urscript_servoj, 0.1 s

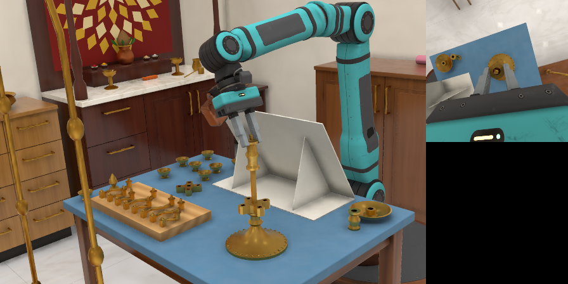R joints -25 1 95 26 81 92, 583 356 275, -14 42 -90, 94 33 1, 29. Base. Camera 1002 1486 642, -27 -92 -29, -95 30 -7
servoj([-0.4450, 0.0247, 1.6550, 0.4553, 1.4176, 1.6121])
rq_move(188)
set_base([0.000, 0.000, 0.0000])

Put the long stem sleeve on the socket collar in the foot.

servoj([-0.4464, 0.0313, 1.7539, 0.4613, 1.3219, 1.5672])
rq_move(255)
set_base([0.000, 0.000, -0.0003])
